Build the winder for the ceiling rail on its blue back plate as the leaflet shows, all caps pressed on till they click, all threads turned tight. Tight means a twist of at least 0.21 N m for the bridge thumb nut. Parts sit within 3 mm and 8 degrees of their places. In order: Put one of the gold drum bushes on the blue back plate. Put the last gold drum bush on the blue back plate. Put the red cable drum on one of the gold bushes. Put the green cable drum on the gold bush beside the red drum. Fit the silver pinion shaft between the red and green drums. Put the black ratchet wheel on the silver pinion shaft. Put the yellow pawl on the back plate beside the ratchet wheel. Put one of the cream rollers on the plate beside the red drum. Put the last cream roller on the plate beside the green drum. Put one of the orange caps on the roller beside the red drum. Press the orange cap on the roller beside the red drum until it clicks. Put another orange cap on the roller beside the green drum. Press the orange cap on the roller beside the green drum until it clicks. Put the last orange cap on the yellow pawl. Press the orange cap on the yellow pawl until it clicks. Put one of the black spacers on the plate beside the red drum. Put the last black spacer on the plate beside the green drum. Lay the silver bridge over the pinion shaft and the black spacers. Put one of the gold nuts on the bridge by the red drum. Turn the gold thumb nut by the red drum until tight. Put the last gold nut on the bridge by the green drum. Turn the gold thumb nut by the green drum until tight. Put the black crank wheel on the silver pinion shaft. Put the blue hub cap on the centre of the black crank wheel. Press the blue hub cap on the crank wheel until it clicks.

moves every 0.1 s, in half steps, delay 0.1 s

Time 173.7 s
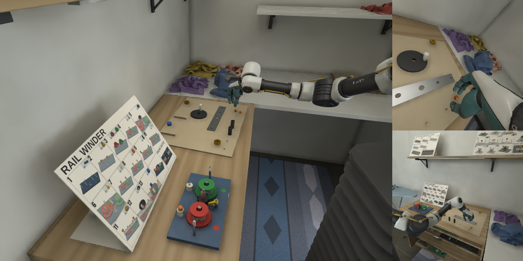C533 R548640537499600500474500597024t515527624i524566626m506566626r490540566l478539560e625598471

R529528537502528500500
R518536523502516500500
R508536509
R504522499500502500500
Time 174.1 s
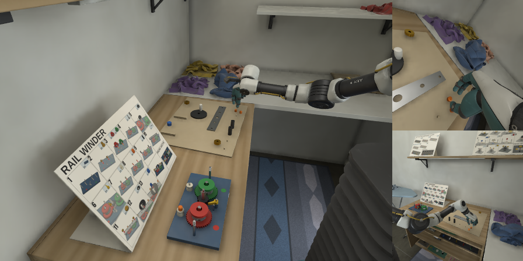C533 R552647543500600500487500599024t515527624i524567626m506566626r490540566l478539560e621599469

hold
R502496498502500500500
hold
hold
